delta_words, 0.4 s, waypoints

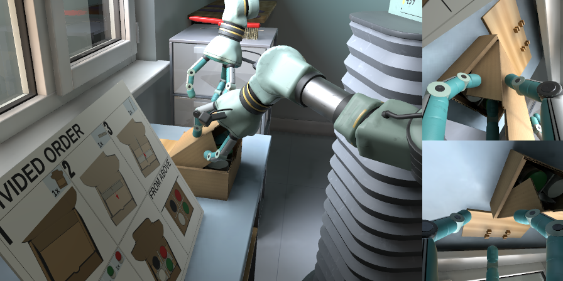R 2 333 1005, -30 93 -21, -37 -32 -87, 68, tips 0 -42 147, 37 21 146, -36 21 147. L 4 357 796, -50 74 45, -76 -62 17, 40, tips 0 28 147, 24 -14 147, -24 -14 146. Base. Camera 1199, 1 41 91, 100 -2 0

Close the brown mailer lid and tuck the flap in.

R left 72 down 11 near 77 tipnear 11 ccw 20 tipright 11 open 1t500500500i500500500m500500500 L down 1 near 1 tipaway 0 close 1t500500500i500500500m500500500
